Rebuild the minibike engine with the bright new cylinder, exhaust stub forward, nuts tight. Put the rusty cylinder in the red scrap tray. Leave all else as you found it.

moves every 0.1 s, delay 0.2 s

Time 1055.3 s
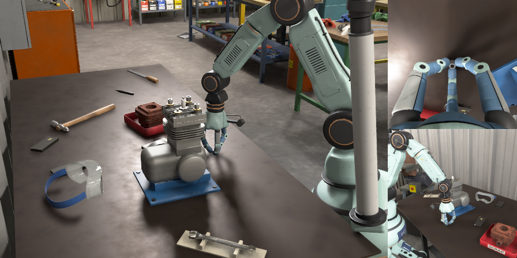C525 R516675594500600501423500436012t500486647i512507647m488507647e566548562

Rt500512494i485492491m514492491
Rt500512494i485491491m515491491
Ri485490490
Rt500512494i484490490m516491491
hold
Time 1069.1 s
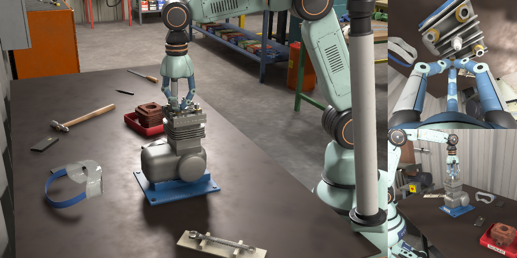C525 R486613539500600501577501436007t500488645i509506645m490506646e573543545

R500498500500555500500t500513493i484491490m516489489
R500498500500559500500t500515492i481490488m518488487
R500498500500559500500t500517490i479489485m521486484
R500499501500559500500t500518489i477488483m522485483
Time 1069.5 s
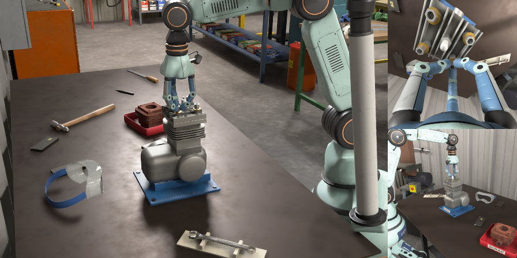C525 R486613539499600501526501403007t500488645i510505645m490506646e573542545

R500499501500558500500
R501498500500559500500t500518489
R501498500500560500500
R501498501500559500500
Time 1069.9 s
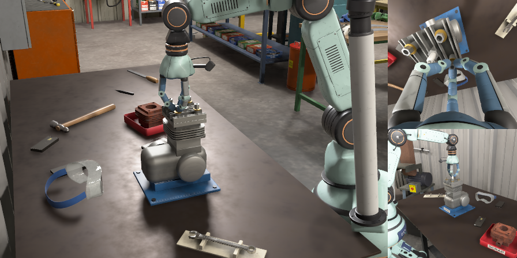C525 R486613539499600501442501419007t500488645i510505645m490506646e573542545

R501498501500559500500
R501498501500559500500
R501498501500559501500
R501498501500559501500
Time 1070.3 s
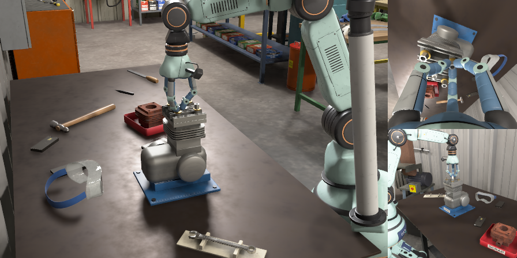C525 R486613539500600501400500494007t500489645i510505645m490506646e573543545

R501498500499560500500
R501498500499558500500
R501498500500558500500
R501498500500559500500i477489483m521484483
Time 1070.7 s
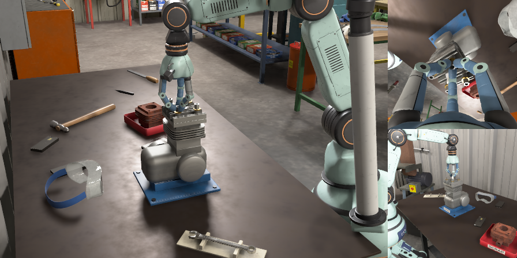C525 R486613539499600500441499581007t500488645i510505645m490506646e573542545

R501498500500559500500
R501498500500559500500
R501498500500560500500
R501498500500559500500
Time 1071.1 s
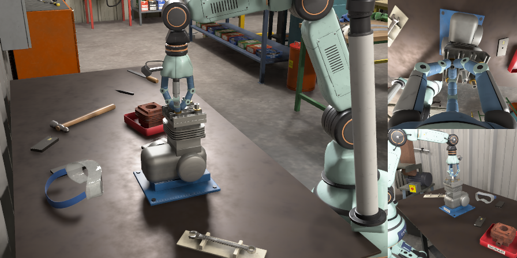C525 R486613539500600501514500599007t500488645i510505645m490506646e573542545

R501498500500559500500
R501498500500558500500t500517490i479490486m520486485
R501498500500541500500t500508496i490495494m509493494
R501498500501518500500t500499500i501500500m500501500
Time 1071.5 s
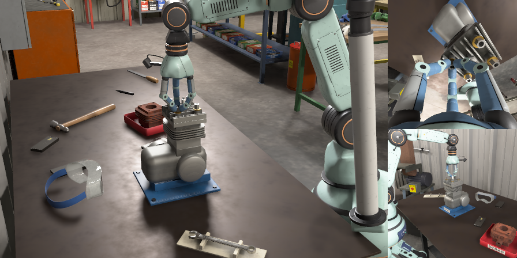C525 R486613539500600500586500551007t500488645i510505645m490506646e573542545

Rt500497500i502501500m498501500
R500499500500500500500t500496500i504503500m496502500
Rt500495500i505504500m494503500
R500500500t500495500i505504501
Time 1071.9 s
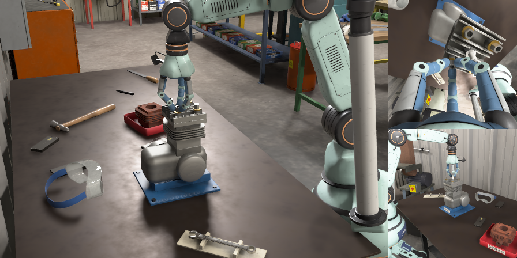C525 R486613539499600501596500527012t500485646i512506645m488507646e573542545

Ri506505502
Rt500498501i507505503
Ri507505503
Ri508506503
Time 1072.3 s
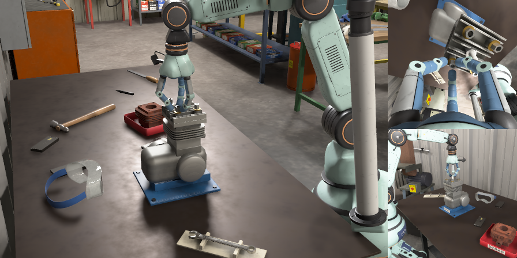C525 R486613539499600501596500527021t500480646i514507645m483510646e573542545

hold
Ri508506502
Ri508507502
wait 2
Ri508507503
R501499502500487500500i508508503
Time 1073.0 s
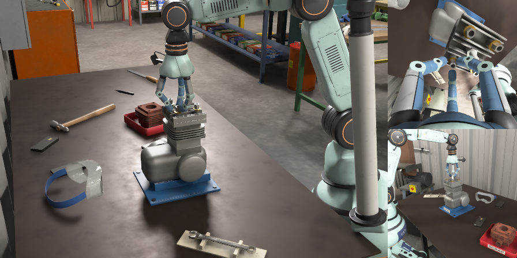C525 R486613538500600501596500527024t500479647i517509646m483510646e573543545

R501497502500463500500
R501496502500447500500
R500497501499443500500i498498499
R500498500499441500500i495495498
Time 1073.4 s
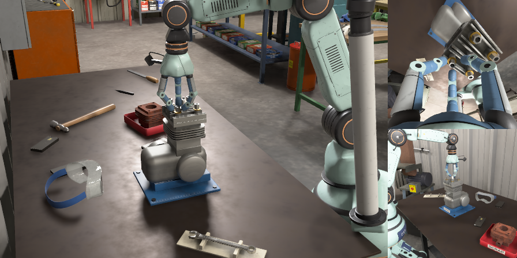C525 R486612539499600501580500559030t500479647i523515648m483510646e573542545

R500499500500440500500i494495498
R500500500500441500500
R500500500500442500500
R499500500500441500500i499499500
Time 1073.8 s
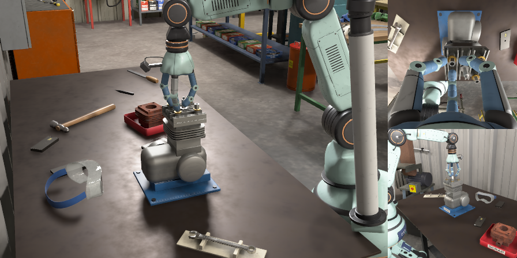C525 R487611539499600501494499600026t500479647i519511647m483510646e573542545

R500500500500441500500
R500500500500442500500
R500501500500442500500m499502501
R500500500500441500500
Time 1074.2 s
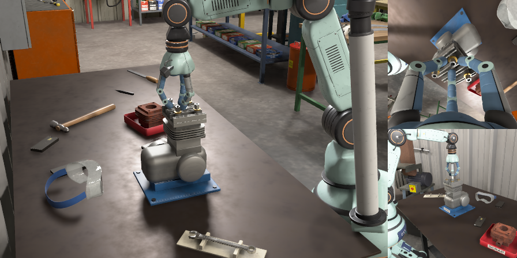C525 R486611539499600501419499558025t500479647i518511647m483509646e573542545

R500500500500441500500
R500500500500441500500
R500500500500442500500
R500500500500441500500
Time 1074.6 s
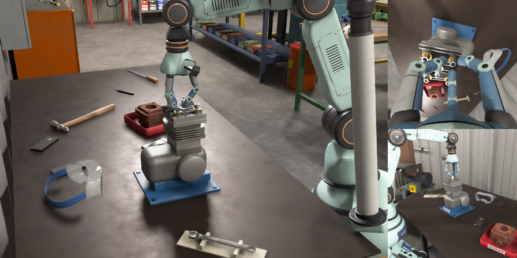C525 R486611539499600500401499485025t500479647i518510647m482510647e573542545

R500500500501441500500
R500500500501442500500
R500500500500441500500
R500501500500440500500
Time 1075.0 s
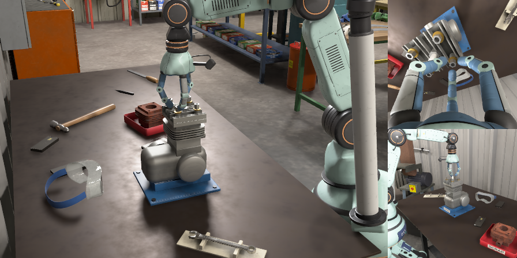C525 R486611539499600501449500414025t500479647i518510647m482510647e573542545

R500501500500442500500
R500502500500441500500
R500505500501442500500
R500505500501454500500t500506500i495497500m505498500
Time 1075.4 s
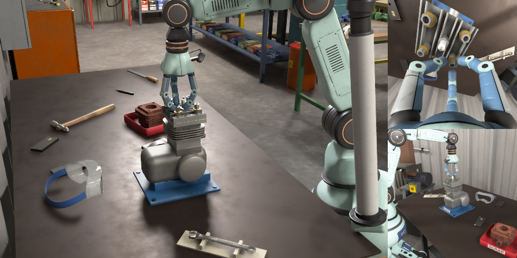C525 R486611539499600500534501406025t500479647i518510647m482510647e573542545

R500502500500478500500
R500500500t500506500m505497500
Rt500505500i495497500m505497500
Rt500506497i493496496m507496496
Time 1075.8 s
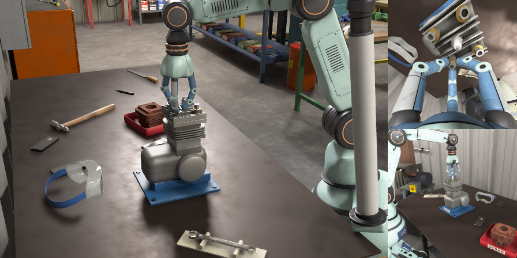C525 R486613539499600501578501437015t500485647i514508647m486508647e573542545

Rt500513493i484490490m516491490
Rt500515491i482490488m518489487
Rt500511495i488493493m513492493
Rt500512494i486492492m514491491
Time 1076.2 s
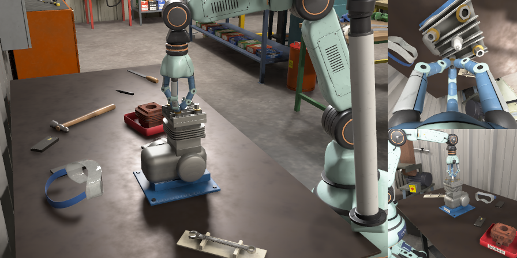C525 R486613539499600501577501437008t500488646i510506645m489507646e573542545

Rt500513493i486491491m516491490
Rm515491490
Rt500512494i487492492m515491491
Rt500511494m514491491
R500499500500513500500
R500499500500537500500i488493492m513492492
R500499500500553500500
R500499500500558500500t500512494i486493492m514491491
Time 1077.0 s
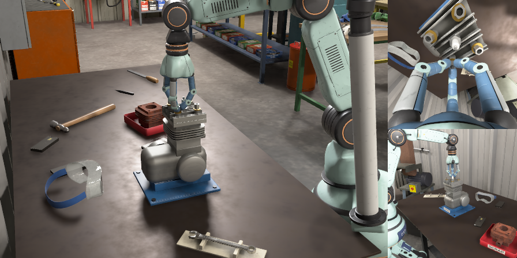C525 R486613539499600501559501419008t500488646i510505645m490507646e573542545

R500499500500558500500t500513493i484491490m516489490
R500499500500559500500t500515492i482490488m518487488
R500499500500558500500t500516491i481489487m518487487
R500499500500558500500i481490487
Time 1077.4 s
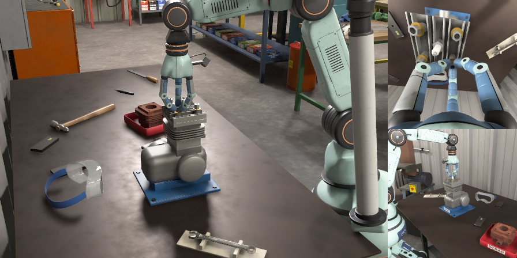C525 R486613539499600501486501401008t500489646i510506645m490507646e573542545

R501499500499559500500t500515492i481490488m517488488
R501499500499560500500i482491488
R500499501500559500500
R500499500500558500500t500514492i482491489m516488488
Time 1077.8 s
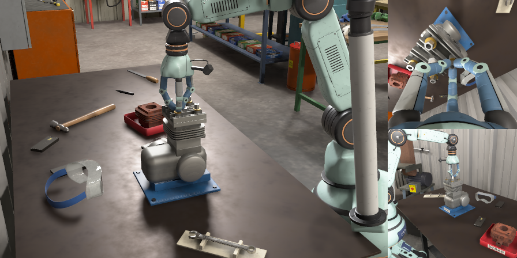C525 R486613539499600500414500449007t500489646i510505645m490507646e573542545

R500499500500560500500i483491489m515488489
R500499501500559500500
R501499501500559500500
R501499500500558500500
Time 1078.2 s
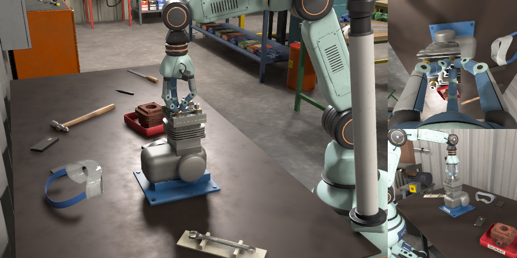C525 R486613539500600501410499544007t500489646i510505645m490506646e573543545

R501499500500559500500
R501499501500560500500
R501499501500560500500
R501499500500559500500
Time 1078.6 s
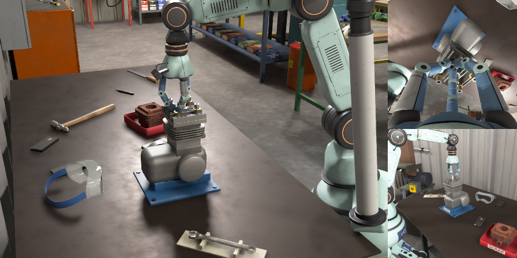C525 R486613539500600500466499594007t500489646i510505645m490506646e573543545

R501499500500559500500
R501499500500558500500
R501499500501559500500
R501499500501559500500
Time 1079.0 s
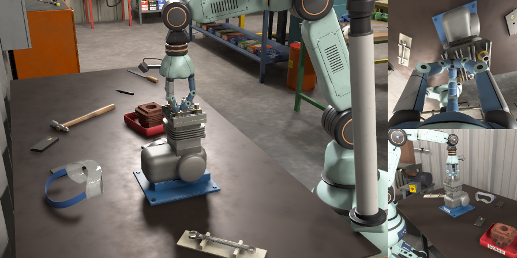C525 R486613539499600500561500579007t500488646i510505645m490506646e573542545

R501499500500546500500t500507496i491496495m508494495
R501499500500522500500t500501500i499500500m501500500
Rt500498500i502501500m498501500
Rt500496500i503503500m496502500
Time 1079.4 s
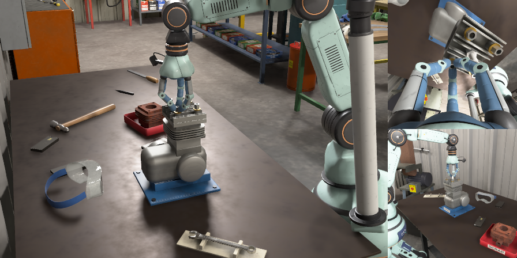C525 R486613539500600501596500527009t500487646i511505646m490507646e573542545

Rt500494500i505504500m494503500
Rt500493499i506505500m494503500
Rt500496500i506505501
Ri506505502m497501501
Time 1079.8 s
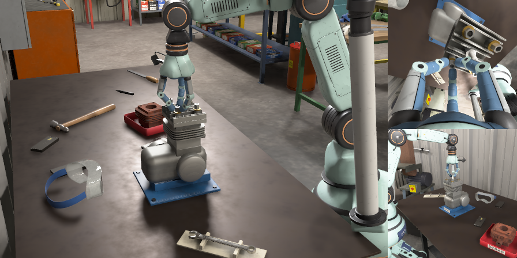C525 R486613539500600501596500527019t500481646i514507645m485510646e573542545

Ri506506503
Ri507506503
hold
Ri507507502
Ri508507502
hold
Ri508508503
Ri508508503
R501499503500490500500
